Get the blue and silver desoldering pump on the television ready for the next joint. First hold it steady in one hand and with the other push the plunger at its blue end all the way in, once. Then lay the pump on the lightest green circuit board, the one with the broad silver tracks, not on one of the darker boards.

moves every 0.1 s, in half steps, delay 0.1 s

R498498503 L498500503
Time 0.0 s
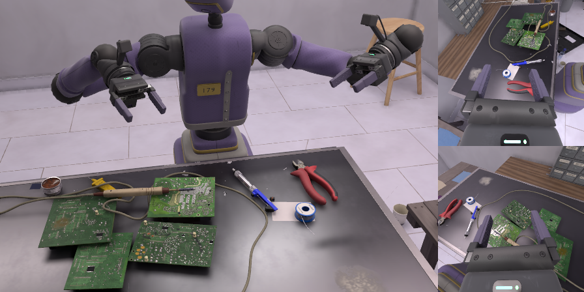C533 R462607443555535424423488438068e400622508 L565601459419537454462529588068e593620522

Re502504494
Re507516488 L500498503
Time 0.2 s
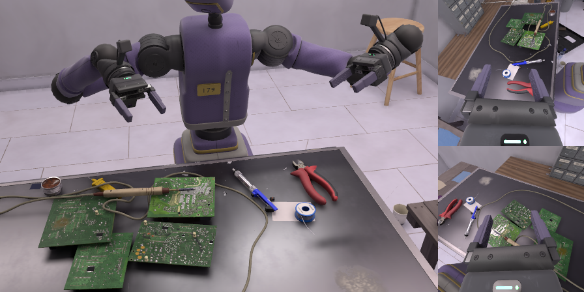C533 R462607443555535424423488438068e400622508 L564601459419537454462528588068e593620522

R499500502e512524482
Re516528480
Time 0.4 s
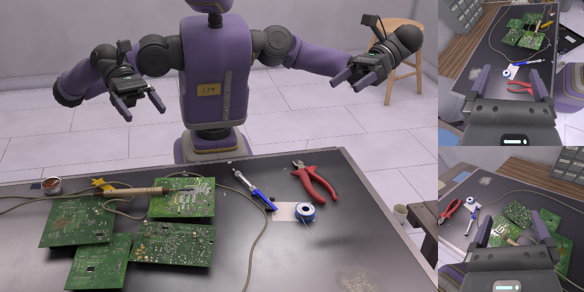C533 R462607443555535424423488438068e400624507 L565600459419537454462528588068e593620522

R506502499500500500478e515518478 L496502502503500500460
R519508492504502501500e502486478 L493508497508498499460
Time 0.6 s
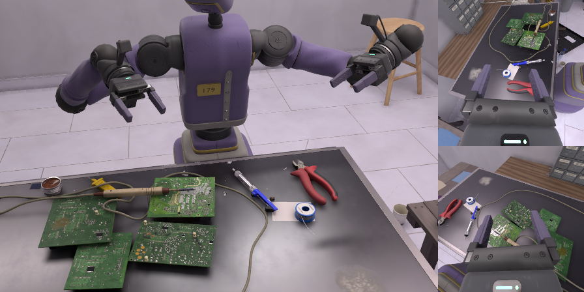C533 R462607443555535424423488438061e402627505 L565600459419537454462528588062e593620522

R532518482507504503500e498466470 L487514490515494497460
R546528478512504504500e514480447 L483520486521492496460
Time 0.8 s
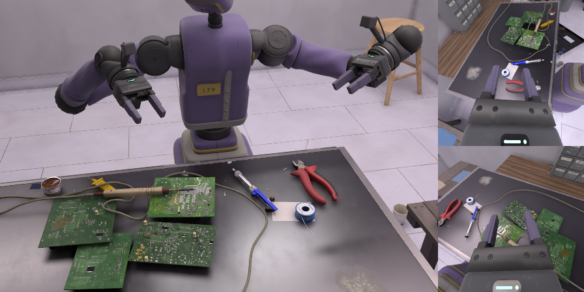C533 R465609441554537424422489438046e403626502 L564602458420539455462525589033e593619522

R557536477515506504500e540508424 L478524485527490496500
R571546482516506505500 L478528483531490497500
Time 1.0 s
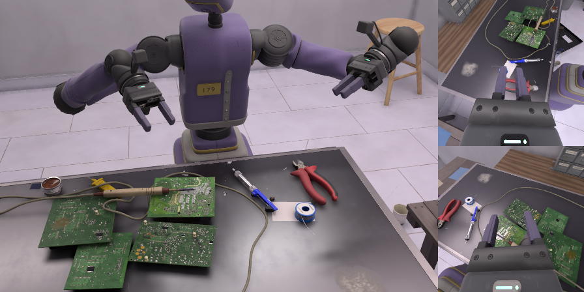C533 R471612438552542425421490439046e404624497 L562604456422545456459517590009e593619521

R580552492518506507500 L477530481534490496500
R582554507519508508500e581528427 L475530480534488496500
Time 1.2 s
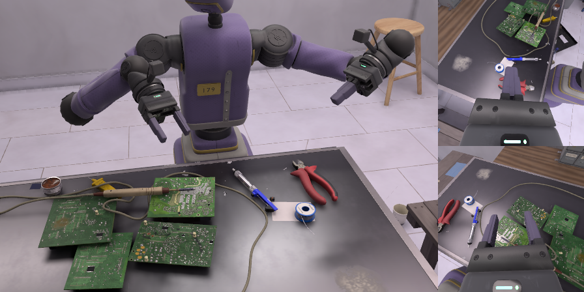C533 R479618436549547427420492441046e410627488 L559608453424551459456506589000e593618518

R580556518519508508500 L475528480534488496500
R577558528518508507500 L474528482534488496500
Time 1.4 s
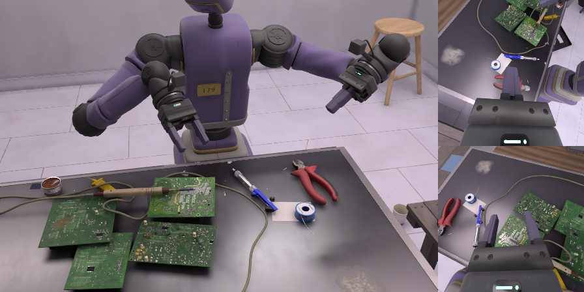C533 R488624437545554429418494443046e419630480 L556611451427557463452495587000e592618514

R574558536518506507500 L474530482535490495500
R569558545519506505500e576518476 L474530482535490495500
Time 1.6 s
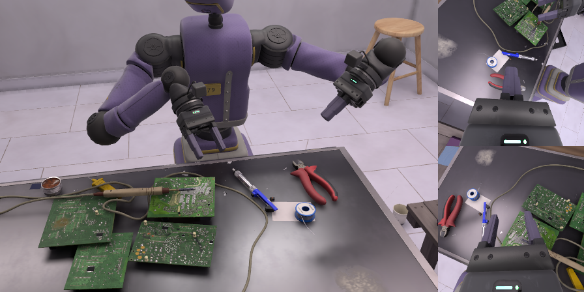C533 R497631440542560432416496445046e429633475 L554615448429563468448484584000e590618510

R565556550519508505500e563500476 L474528482534488496500
R560554553518506507500e556486475 L474526482532488495500
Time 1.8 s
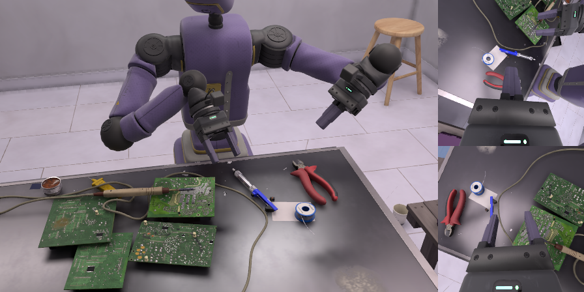C533 R505638445539566435415498447046e437635472 L551618446432568474444474579000e588617506

R554550554516504505500e552484480 L475526483531490497500
R540540542513504503500e541486484 L480520487525492497500
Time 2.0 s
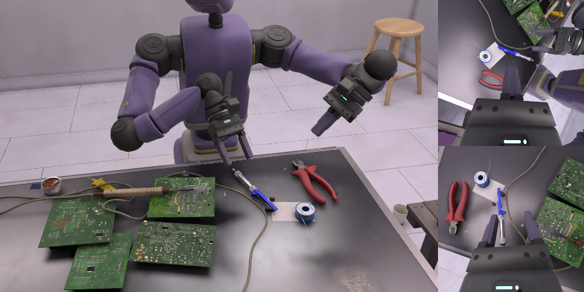C533 R511643450535570438414498449046e444634469 L548621444434572480441465573000e585617502

R526528531509502502500e529488490 L483514492518494497500
R512514517e512494497 L490506497
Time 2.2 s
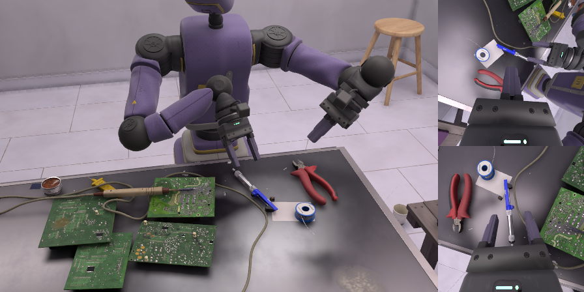C533 R515648454533573440413500451046e449632468 L547624442435575485438459567000e583617498

R502502507503500500500
hold
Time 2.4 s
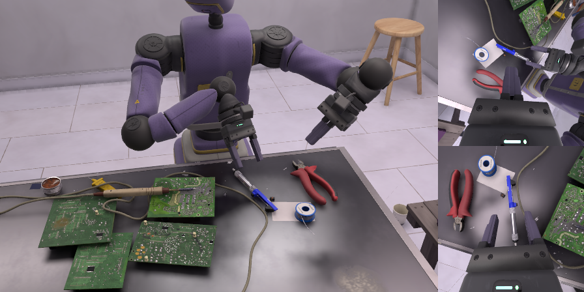C533 R517649456533574441413500451046e451632467 L546624442435575486438458566000e582616497

hold
hold
hold
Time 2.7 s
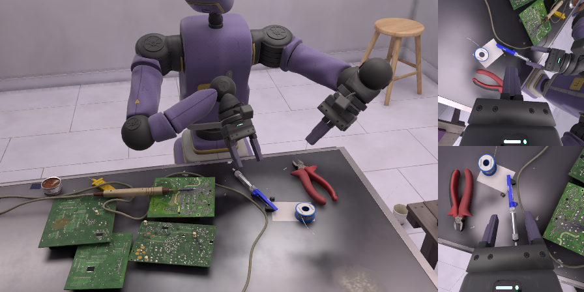C533 R516649456533574442413500451046e451632467 L546624442435575486438458566000e582616497

R498498503 L498498503
L496496505
R498498503
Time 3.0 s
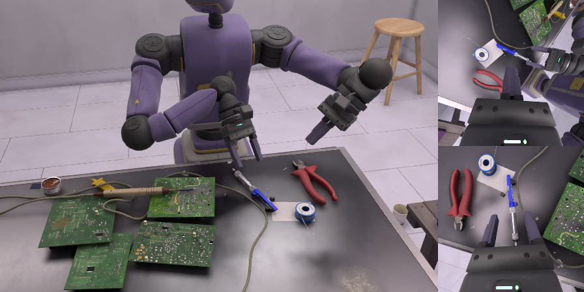C533 R516649456533574442413500451046e451632467 L546624442435575486438459566000e582616497

hold
hold
R500508500503500502479
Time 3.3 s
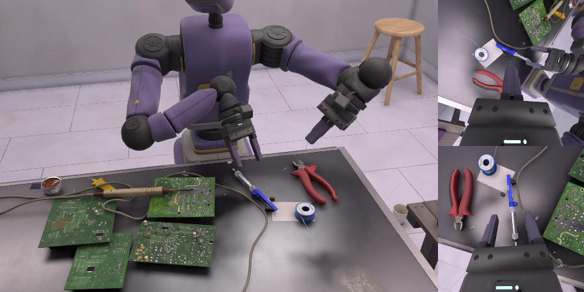C533 R516649456533574442413500451046e451632467 L546624442435575486438459566000e582616497

R502520494509500505500e498492496
R505532491517500508500e499486494
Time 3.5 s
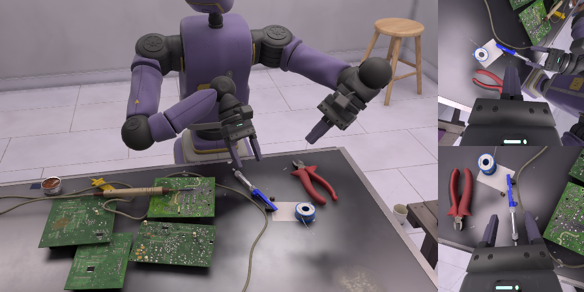C533 R516649456532575442413500451046e451632467 L546624442435575486438459566000e582616497

R506540489520500511500e505494497
R506546489520500511500
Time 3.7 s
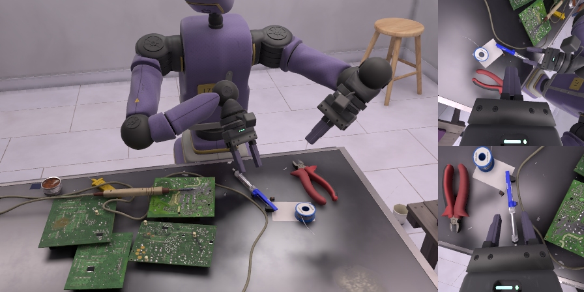C533 R517653454530579447413500451028e451630467 L546624442435575486438459566000e582616497

R506546489515500510500
R504538495509500505500
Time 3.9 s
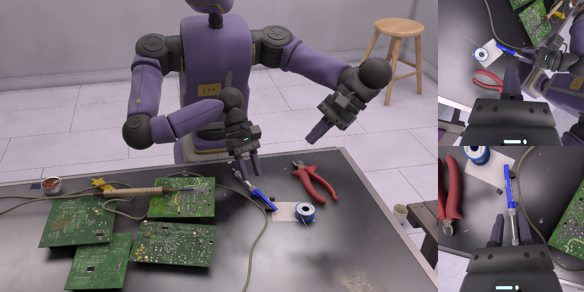C533 R518658453526584453413500451025e452631467 L546624442435575486438459566000e582616497

R499528502
R496514502500500500500
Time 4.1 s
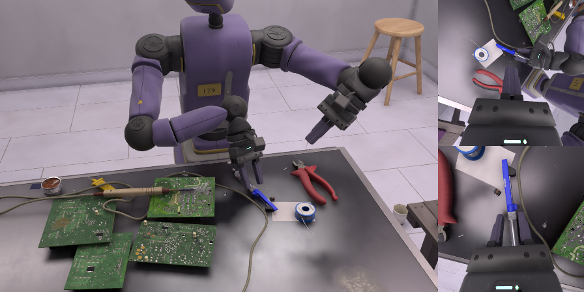C533 R519663452524587457413500451025e453632467 L546624442435575486438459566000e582616497

hold
hold
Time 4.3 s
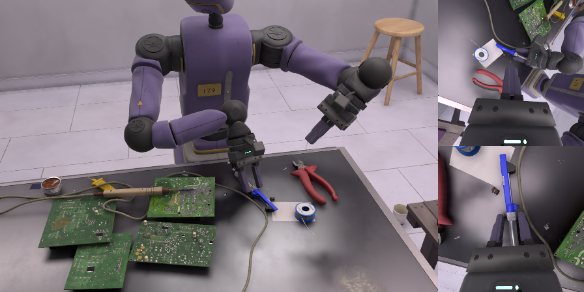C533 R519665452524587457413500451025e452633468 L546624442435575486438459566000e582616497

R499498502500500500475
hold
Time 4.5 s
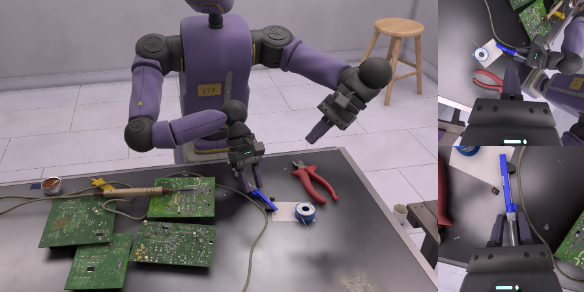C533 R519665452524587457413500451025e452633468 L546624442435575486438459566000e582616497

hold
hold
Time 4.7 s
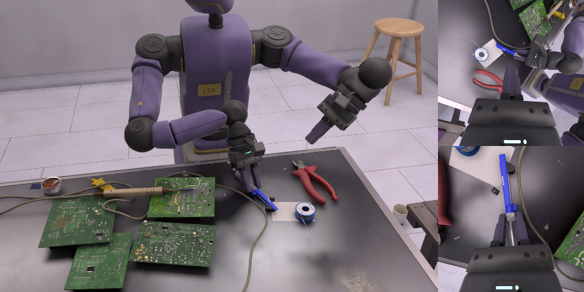C533 R519665452524587457413500451017e453633468 L546624442435575486438459566000e582616497

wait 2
R499480502 L493504497503498500500
R496460502499498502500 L486510492
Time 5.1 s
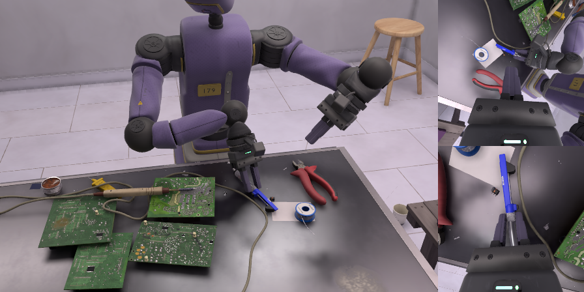C533 R519665452524587457413500451016e453633468 L546624442435575486438459566000e582616497

R488448496493488505500 L483514486504498498500
R478446490490478510500 L479518481506498499500
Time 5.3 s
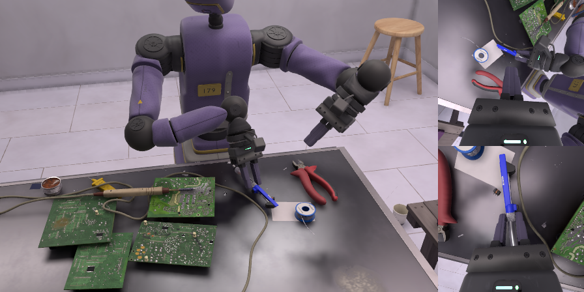C533 R518661452524587457413499451016e453631467 L545625441435575487437458565000e581617496

R471456485488472511500 L473524476508498499500
R470468483487472513500 L470530471510496497500
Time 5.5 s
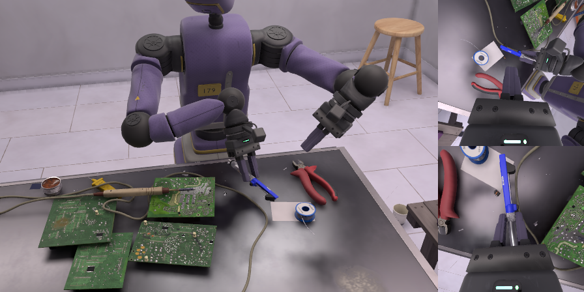C533 R516655451524586455418494444016e451627465 L543627438436576488437456564000e579617494

R471476485486472514500 L467532468510496497500
R471478485484470513500 L467532468508496499500
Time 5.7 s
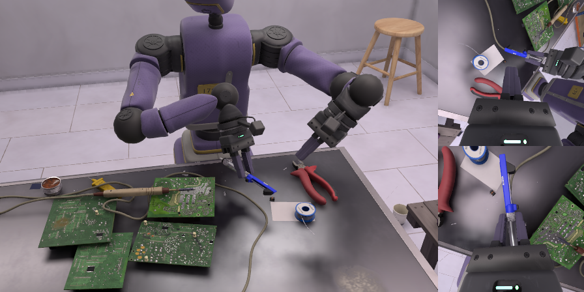C533 R513652449525585454425488436016e447624465 L540631435436577491436454561000e576617491

R470478483486470512500 L467532471508496499500
R471478485487470513500 L466530473508496499500
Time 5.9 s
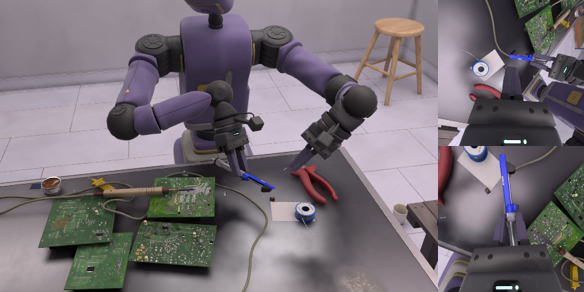C533 R510649447526584452433480428016e444622465 L536635431437577493435452558000e572617487

R473480486487472513500 L467528484506498499500
R474482487487474513500 L470524496
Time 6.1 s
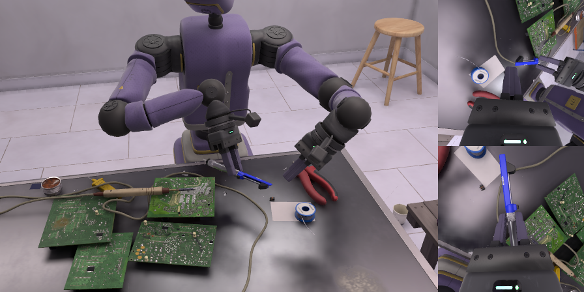C533 R507647445528583451443473422016e439619465 L532638427437577495434450556000e567617484

R479484491490480510500 L476518501
R485488493492486507500 L483510505500498500500
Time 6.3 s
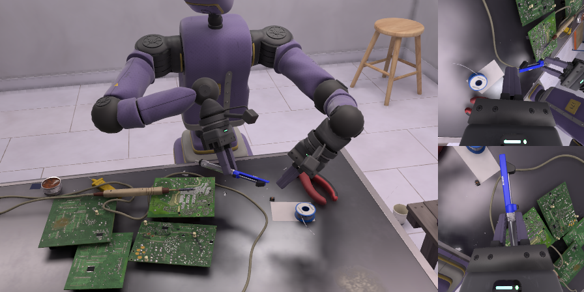C533 R504645443529582450453467418016e436618466 L529641426437578496434449555000e565618483

L491504505
R497496500499498502500
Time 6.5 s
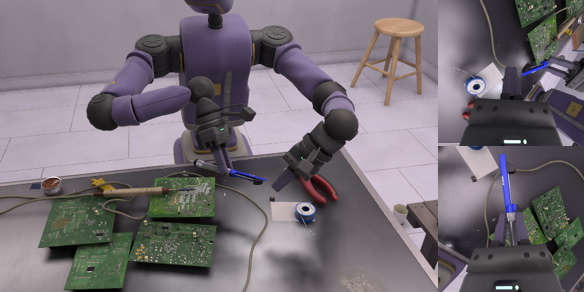C533 R502644442530581449459463417016e434616466 L527643426437578495434449555000e565619483

hold
hold
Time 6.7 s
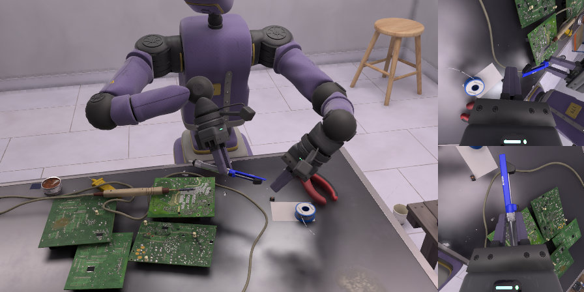C533 R502644442530581449460462417016e433616466 L527643426437578495433449554000e565620483

L484504510498502503500
L470508515496502505500
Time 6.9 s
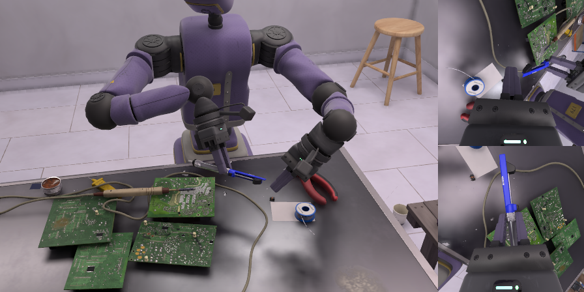C533 R502644442530581449460462417016e433616466 L527643426437578495433449555000e565620483

L470506515496500505500e502508504
L472498513496502502500e510482500
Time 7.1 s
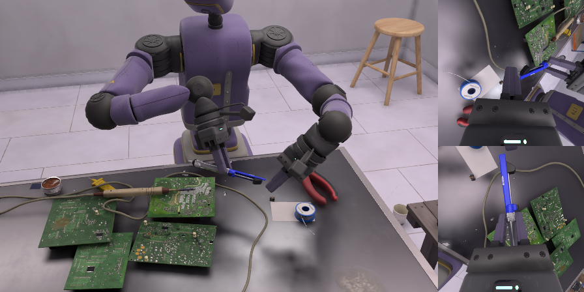C533 R502644442530581449460462417016e433616466 L524644427436576495435449556000e565622484

L473496514e521446499
L478500515502498501500e524434502
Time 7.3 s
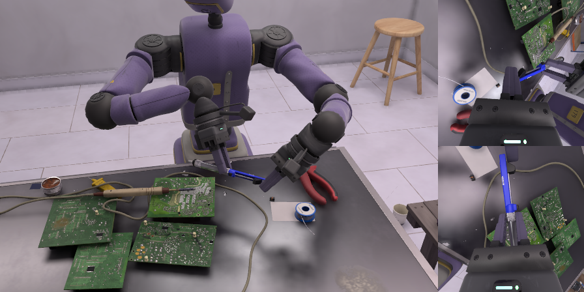C533 R502644442530581449460462417016e433616467 L520644428435576494435449557000e567621485

L474500520e513442500
R504498501 L466498524e501450496
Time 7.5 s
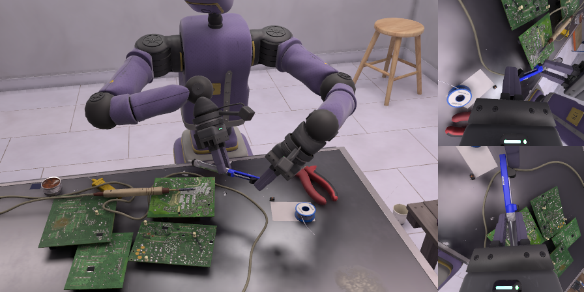C533 R502644442529581450460463416016e433616467 L518644430435576494435449557000e570613485

L463498524e495454496
L463498521e488462493
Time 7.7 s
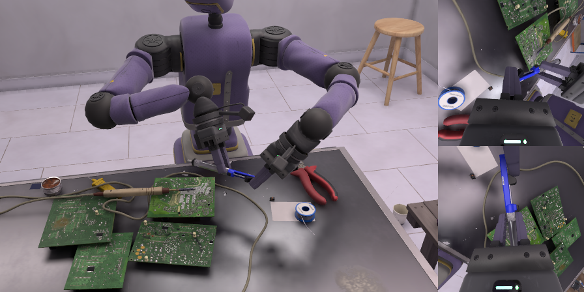C533 R502644442529581450460463416016e433616467 L515644431435576493435449556000e571607485

L465496521e485472490
L465498521e485476493
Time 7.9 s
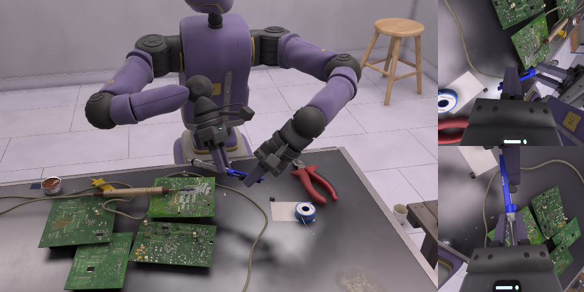C533 R501644442529582450460463416016e433616467 L512644433435576493434449556000e571602485

L465498521e483478492
L472498519e487484494
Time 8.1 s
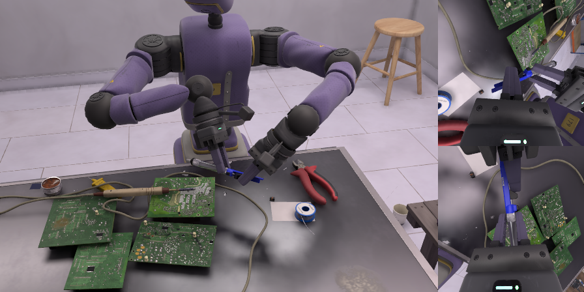C533 R501644443528582450460463416017e433616467 L510644434435576493434449556000e570599485

L480498515
hold
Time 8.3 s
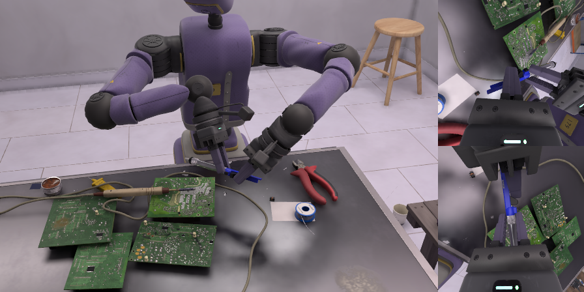C533 R501644443528582450460463416016e433616466 L508644435435576493434450556000e569597485

hold
hold
L504498501
